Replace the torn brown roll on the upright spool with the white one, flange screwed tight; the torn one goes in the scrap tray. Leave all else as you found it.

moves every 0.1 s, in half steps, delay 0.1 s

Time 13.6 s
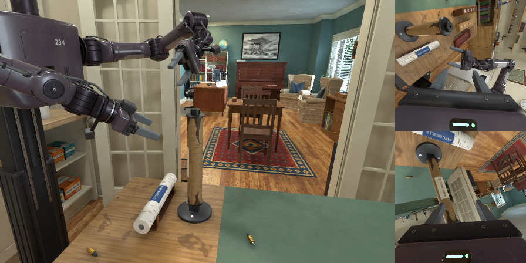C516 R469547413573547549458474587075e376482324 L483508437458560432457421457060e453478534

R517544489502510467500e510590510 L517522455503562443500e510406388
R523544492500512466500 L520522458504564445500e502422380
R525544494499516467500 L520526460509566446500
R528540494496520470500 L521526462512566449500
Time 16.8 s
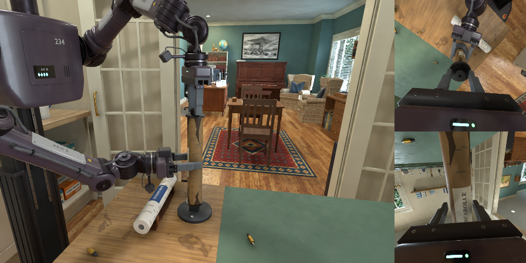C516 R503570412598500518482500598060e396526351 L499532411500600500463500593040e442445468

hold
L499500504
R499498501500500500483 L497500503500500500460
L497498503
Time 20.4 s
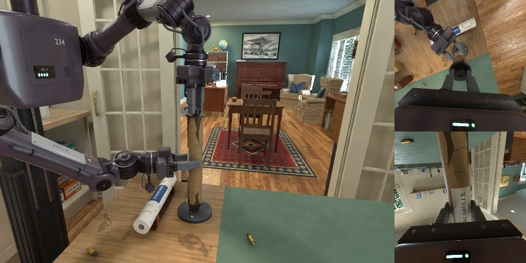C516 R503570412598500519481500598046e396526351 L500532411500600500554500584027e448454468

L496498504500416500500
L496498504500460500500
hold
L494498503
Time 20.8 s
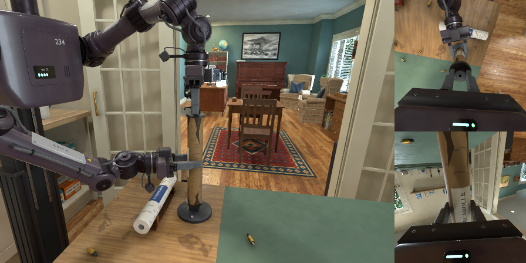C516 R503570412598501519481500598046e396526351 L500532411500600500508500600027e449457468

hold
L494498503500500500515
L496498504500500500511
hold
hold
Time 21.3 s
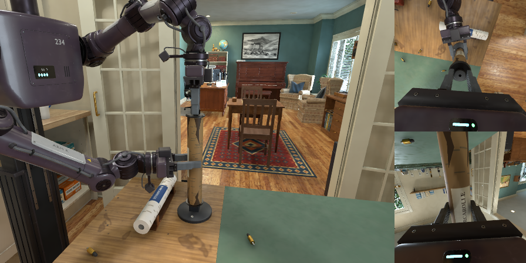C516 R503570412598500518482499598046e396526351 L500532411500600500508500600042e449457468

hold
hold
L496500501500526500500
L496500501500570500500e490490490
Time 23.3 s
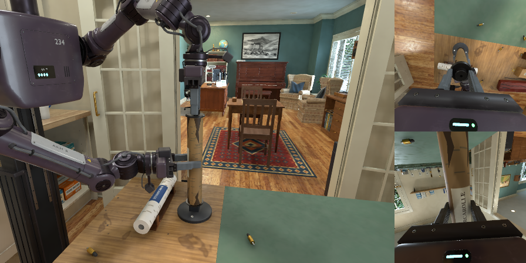C516 R503570412598500518482499598046e396526351 L499532411500600500468500405038e446451468

L497500503499608501500e500508492
L497498503499608501500e500508492
L497498503500608500500e500508492
L496500501500608500500e500508492
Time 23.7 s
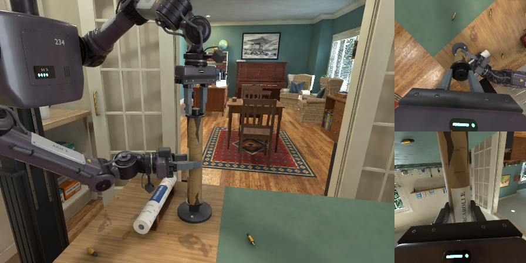C516 R503570412598500518482499598046e396526351 L500532411500600500413500451038e446451468

L496500501500608500500e500508492
L496500504500608500500e500508492
L497498503500584500500
L497498503500538500500e500508492
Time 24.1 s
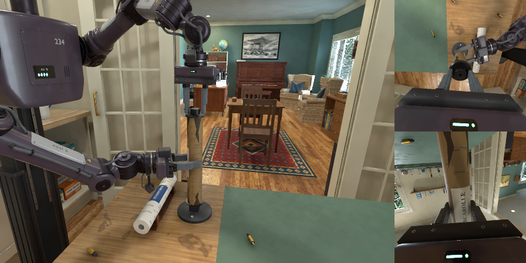C516 R503570412598500518482499598046e396526351 L499532411500600500405500530038e446451468

L494498503500508500500
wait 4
L497498503
hold
hold
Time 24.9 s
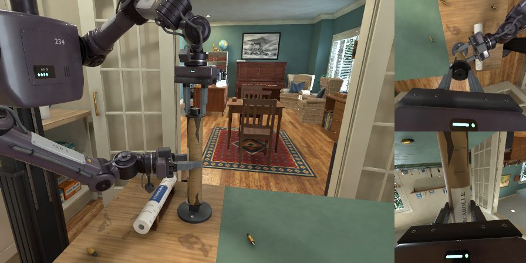C516 R503570412598500518482499598046e396526351 L499532411500600500408500538038e446451468

L497500503500500500462
hold
hold
L496498501
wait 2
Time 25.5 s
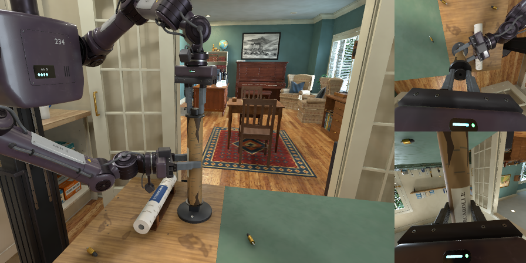C516 R503570412598500518482499598046e396526351 L499532411500600500408500538026e446451468

L497498503500492500500
L497498503500454500500
L496498501499412499500
L496498501499394499500
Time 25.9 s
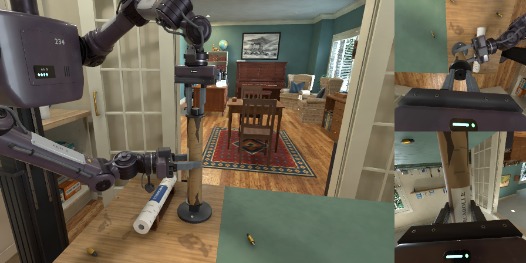C516 R503570412598500518482499598046e396526351 L499532411500600500400500504026e448453468

L497498503500392500500e503516492
L497498503500392500500e499508490
L497498503501394499500e497508492
L496498504501392499500e497506489
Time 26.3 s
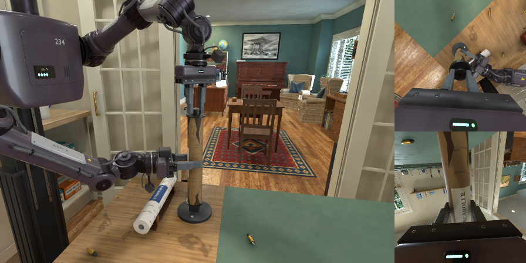C516 R503570412598501518482499598046e396526351 L499532411500600500423500436026e448454468

L496498504501390499500e497504492
L497498506501392499500e497504489
L499498504500392500500e499508487
L497498506501390499500e499510487
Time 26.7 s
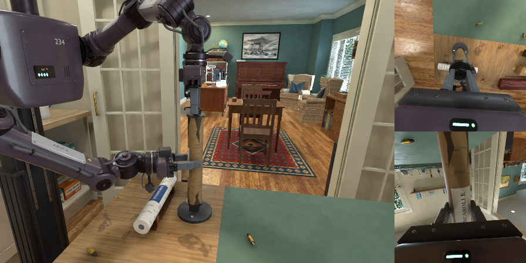C516 R503570412598501519481500598046e396525351 L499532411500600499495499400026e448454469

L496498504501390499500e497508486
L497498506501392499500e497506489
L497498506501392501500e496504487
L497498506501392501500e496506487
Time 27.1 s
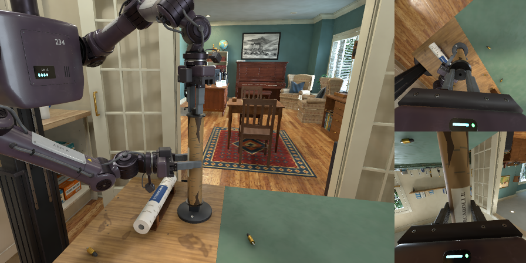C516 R503570412598501519481500598046e396526351 L500532411500600499571499430026e449454469

R496498496501502499500 L496498504503392500500e494508486
L494498506503390500500e496508487
L494498506500392500500e500508489
L496498507501392501500e496506487
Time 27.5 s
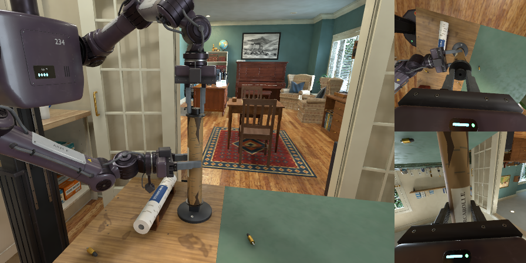C516 R503570412598500519481500598046e396526351 L500532411500600500599500516026e448454469

L496498507501392501500e497508486
L494498506501390501500e499510487
L494498506500390500500e500508489
L493498504500392500500e500508489
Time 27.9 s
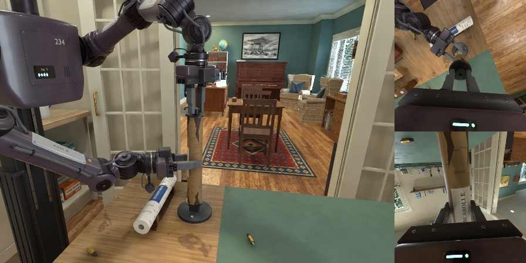C516 R503570412598500519481500598046e396526351 L500532411500600500562500578026e448454468

L494498503500400500500e501516487
L494498503500438500500
hold
hold
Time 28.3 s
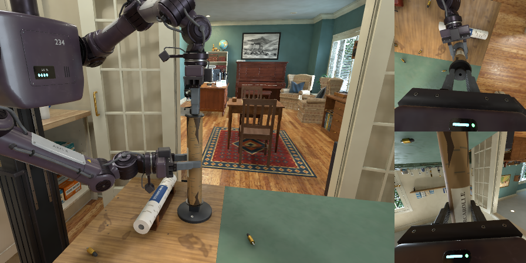C516 R503570412598500518482500598046e396526351 L500532411500600500508500600026e449456468

hold
L496498504500500500515
L496498504500500500512
hold
hold
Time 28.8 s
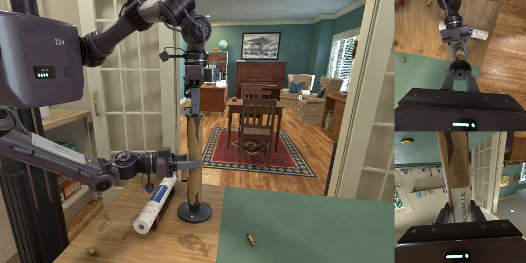C516 R503570412598500518482500598046e396526351 L500532411500600500508500600030e449456468

hold
hold
L496500501500524500500
L496500501500568500500
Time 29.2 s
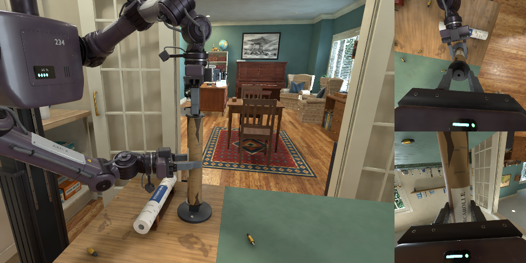C516 R503570412598500518482499598046e396526351 L500532411500600500511500599038e449456468

L494498503500598500500
L496498504500608500500e486480491
L497498503500608500500
L497500503500608500500e494498491
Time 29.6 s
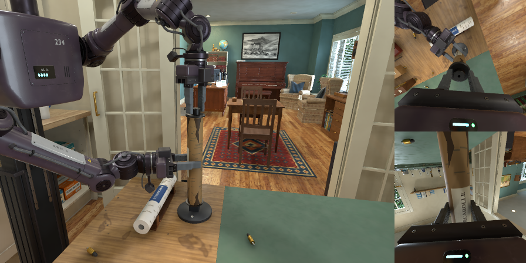C516 R503570412598500518482499598046e396526351 L500531411500600500575500566038e447452468

L496500501500608500500e501508490
L497500503500608500500e501508490
L497498503500608500500e500506492
L496498501500608500500e500508492
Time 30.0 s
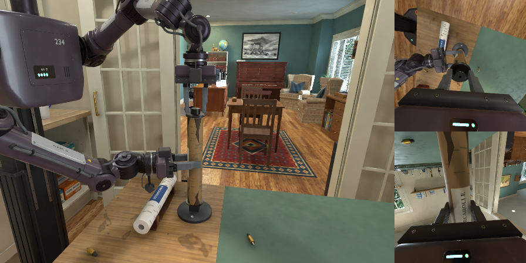C516 R503570412598500518482499598046e396526351 L500532411500600500599500488038e446450468

L496498501500608500500e500508492
L497500503500608500500e500508492
L497500503500608500500e501510493
L497498503500608500500e501510493
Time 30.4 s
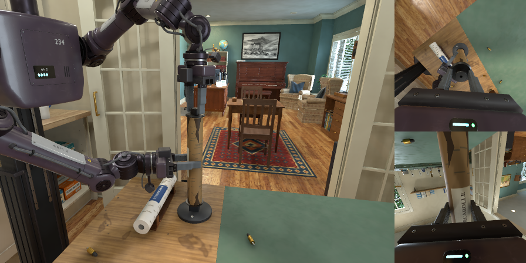C516 R503570412598500518482499598046e396526351 L500532411500600500558500418038e446450468

L496498501499608501500e500508492
L496500501500608500500e500506492
L497500503500608500500e499506493
L497498503500608500500e500508492
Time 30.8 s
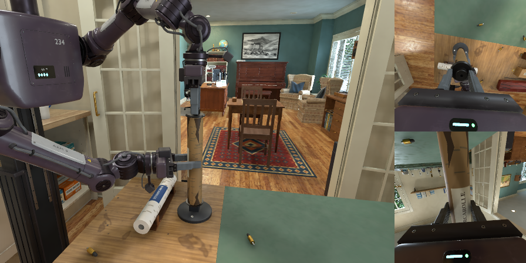C516 R503570412598500518482499598046e396526351 L499532411500600500468500405038e446450468

L496498501500608500500e500508492
L496498501500608500500e500508492
L497500503500608500500e500508492
L497500503499608501500e500508492
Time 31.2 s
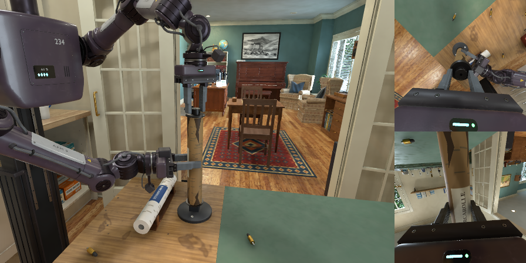C516 R503570412598500518482499598046e396526351 L499531411500600500413500451038e446450468

L497498503499608501500e500508492
L497498503500608500500e500508492
L496498501500584500500
L496500501500540500500
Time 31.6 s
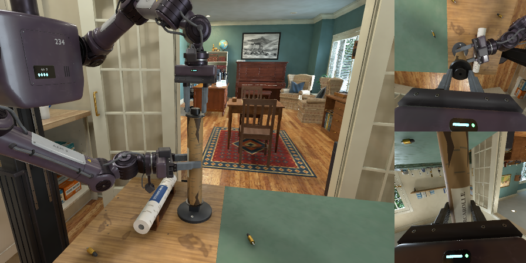C516 R503570412598500518482499598046e396526351 L500531411500600500404500530038e446450468

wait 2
L497498503500498500462
hold
L494500503
hold
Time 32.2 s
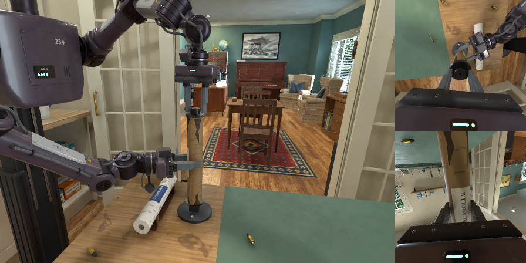C516 R503570412598500518482499598046e396526351 L500531411500600500408500538038e446450468

hold
hold
L497498503500492500500
L497498503500454500500
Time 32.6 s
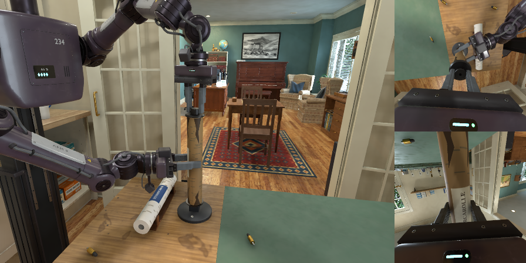C516 R503570412598500518482499598046e396526351 L499532411500600500408500538027e446450468

L497498503500412500500
L497498503500394500500
L497498503500392500500e506520492
L497498503501392499500
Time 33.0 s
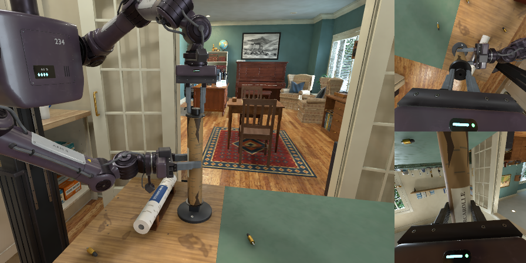C516 R503570412598500518482499598046e396526351 L499532411499600500404499473027e448454468

L497498503501392499500e499510493
L497498503501392499500e496504493
L496498504501392499500e497504494
L496498504501392499500e497502492
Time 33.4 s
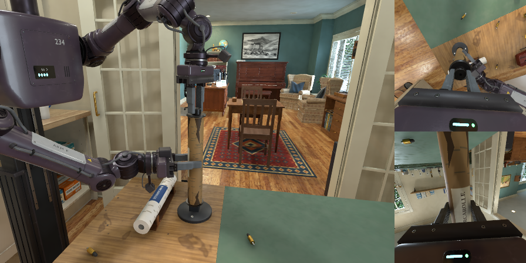C516 R503570412598500518482499598046e396526351 L499531411499600500446499416027e448454468

L497498506501392499500e499506490
L497498506501392499500e499508490
L497498506501392499500e497506489
L497498506503392500500e494506486
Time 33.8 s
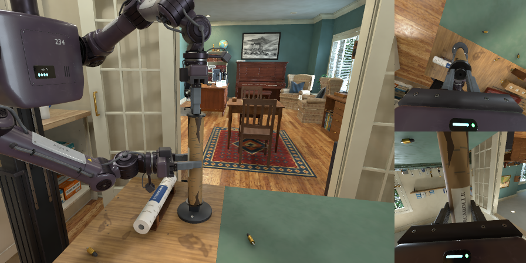C516 R503570412598501518482500598046e396526351 L499531411500600499527499404027e449454469

L497498506503392500500e494506486
L497498506503392500500e494506486
L497498506503392500500e496510484
L496498507503392500500e497510489
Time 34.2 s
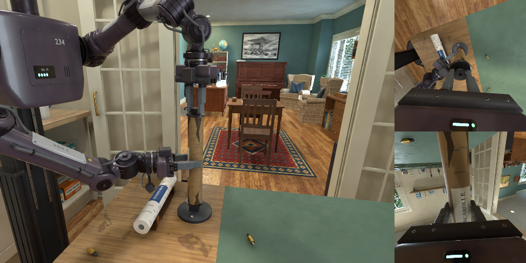C516 R503570412598500518482500598046e396526351 L500531411500600499589500455027e448454469

L494498506503390500500e496508487
L494498506501390501500e496504487
L494498506501392501500e496504487
L494498506501392501500e497508489
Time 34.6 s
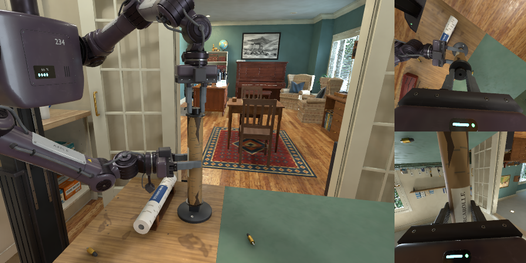C516 R503570412598500519481500598046e396526351 L500531411500600500593500537027e448454468

L494498506501392501500e497510489
L494498506500392500500e500510489
L493498504500400500500e503516489
L493498504500438500500
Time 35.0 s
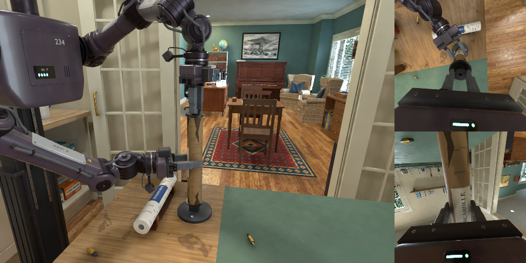C516 R503570412598500518482500598046e396526351 L500531411500600500535500594027e448454468

hold
hold
hold
L494498503501500501514
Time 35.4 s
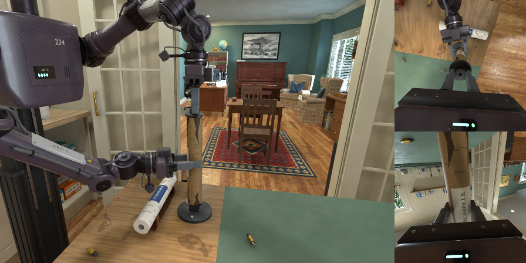C516 R503570412598500518482500598046e396526351 L500531411501600500508500600027e449455468

L494498503501500501511
hold
hold
hold
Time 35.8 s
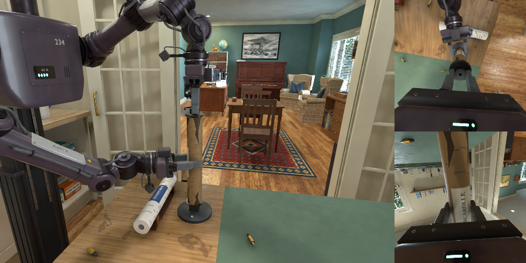C516 R503570412598500518482499598046e396526351 L500531411500600501508499600040e449456468

hold
L497500503499524501500
L497500503499570501500
L496500504500600500500
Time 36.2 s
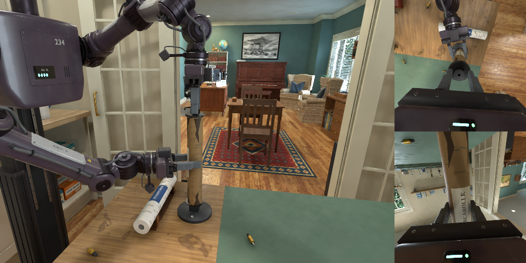C516 R503570412598500518482499598046e396526351 L500531411499600500516500599038e448455467

L494500503499606499500
L494498503499608499500
L497498503500608500500e492494491
L497500503500608500500e497504489
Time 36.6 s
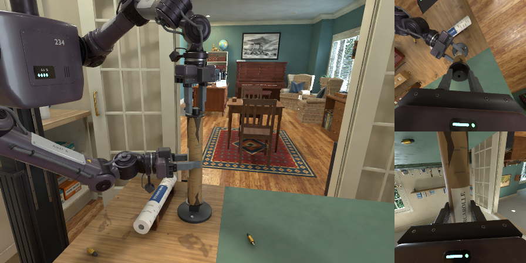C516 R503570412598500518482499598046e396526351 L499531411500600500582500558038e446451469

L499500501500608500500e500506492
L496498501500608500500e500506492
L496498501500608500500e500508492
L497500503500608500500e500508492
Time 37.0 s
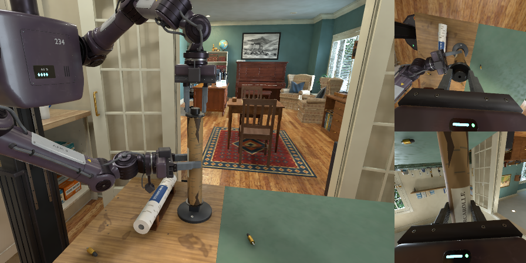C516 R503570412598500518482499598046e396526351 L499531411500600500597500477038e446450468

L497500503500608500500e499506493
L496500501500608500500e499508493
L496498501500606500500e501510493
L497498503500608500500e501510493
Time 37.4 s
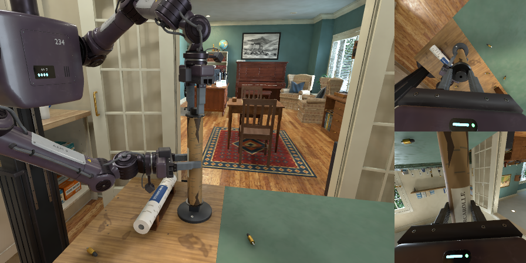C516 R503570412598500518482499598046e396526351 L499531411500600500549500413038e446450468

L497500503500608500500e500508492
L497500503500608500500e500508494
L496498501499608501500e501508493
L496498501499608501500e501508493
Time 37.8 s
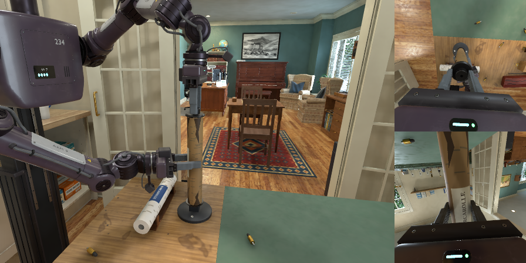C516 R503570412598500518482499598046e396526351 L500531411500600500468500405038e446450468

L497500503500608500500e500508492
L497500503500608500500e499508493
L496500501500608500500e499508493
L496498501500608500500e499508490
